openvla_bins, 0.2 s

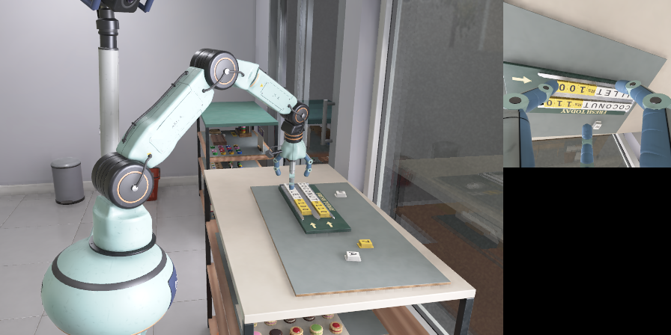R 142 33 1549, 2 85 52, 11 -52 85, 95, tips 0 -56 147, 48 28 147, -48 28 147. Base. Camera 658, 1 -95 -31

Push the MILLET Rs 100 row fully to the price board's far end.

97 124 139 128 128 128 172 128 128 128 128 128 128 128 128 128 128 128 128
